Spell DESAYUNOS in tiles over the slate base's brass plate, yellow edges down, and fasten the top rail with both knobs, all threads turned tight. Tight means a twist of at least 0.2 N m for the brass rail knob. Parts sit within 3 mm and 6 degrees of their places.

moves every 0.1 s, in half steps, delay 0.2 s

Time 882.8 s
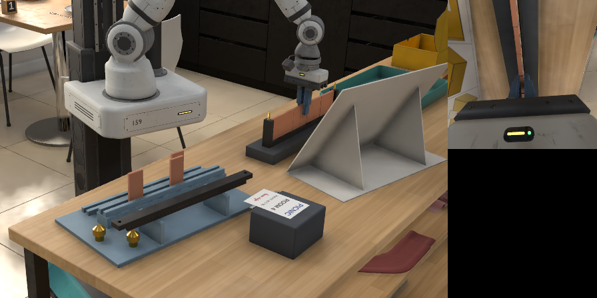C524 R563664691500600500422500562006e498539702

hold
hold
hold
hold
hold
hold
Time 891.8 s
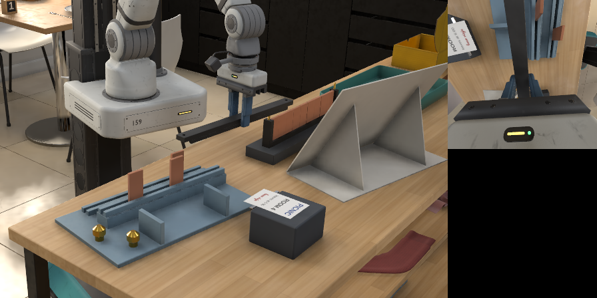C524 R518641613500600500427500569026e470532676

R556498598502496499500
R556496598502496499500
R558498598
R560496599500496500500
R558498600
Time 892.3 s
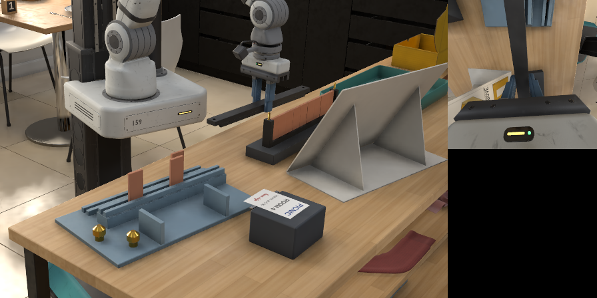C524 R533641639500600500425500566026e473529687

R558498598502496499500
R558498598501496497500
R559498597
R560498599500496500500
R560500599
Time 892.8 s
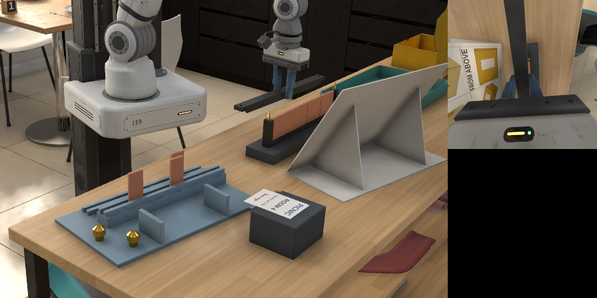C524 R548641664500600499423500564026e478529696

R559504597502496499500
R555516590502496499500
R546526579
R530534548
R514530520
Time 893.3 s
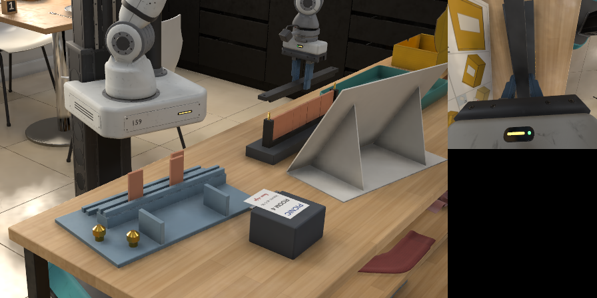C524 R562645688499600500421500562026e487532703

R503518503
R500506500
hold
hold
hold
